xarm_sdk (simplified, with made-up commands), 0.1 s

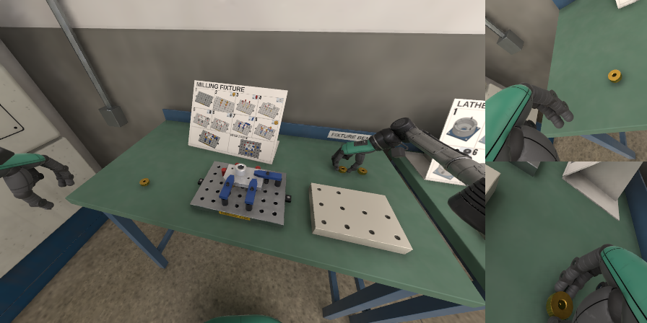R 598 -424 20, 0 0 -100, 50 87 0, 27, tips 15 23 124, 24 65 126, 6 65 126, -10 40 66, -22 39 60. L 377 421 171, 0 0 -100, -98 -18 0, 50, tips 15 -15 125, 23 -79 126, 6 -79 125, -10 -40 66, -21 -39 60. Base. Head -2 35. Camera 131 -2 471, 75 -2 -66, -3 -100 0
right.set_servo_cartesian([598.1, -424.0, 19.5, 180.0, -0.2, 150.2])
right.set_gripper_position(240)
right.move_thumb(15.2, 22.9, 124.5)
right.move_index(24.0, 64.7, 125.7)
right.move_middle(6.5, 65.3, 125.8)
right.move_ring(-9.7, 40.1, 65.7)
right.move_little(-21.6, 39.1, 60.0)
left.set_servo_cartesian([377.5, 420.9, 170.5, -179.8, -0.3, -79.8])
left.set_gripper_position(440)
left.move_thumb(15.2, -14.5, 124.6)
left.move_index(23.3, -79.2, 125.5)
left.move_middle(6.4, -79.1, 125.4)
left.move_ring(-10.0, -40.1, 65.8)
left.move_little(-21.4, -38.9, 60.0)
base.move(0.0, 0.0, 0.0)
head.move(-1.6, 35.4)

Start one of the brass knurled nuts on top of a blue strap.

right.set_servo_cartesian([598.0, -424.3, 19.2, 180.0, -0.2, 150.2])
right.set_gripper_position(84)
right.move_thumb(17.2, 49.8, 115.5)
right.move_index(22.0, 55.7, 121.7)
right.move_middle(5.5, 55.3, 120.8)
right.move_ring(-9.7, 40.1, 62.7)
right.move_little(-20.5, 39.1, 57.0)
left.set_servo_cartesian([377.5, 420.7, 170.6, -179.8, -0.3, -79.8])
left.set_gripper_position(439)
left.move_thumb(15.3, -14.4, 124.5)
left.move_index(23.3, -79.4, 125.6)
left.move_middle(6.3, -79.9, 125.8)
left.move_ring(-10.0, -40.2, 65.9)
left.move_little(-21.2, -38.9, 60.0)
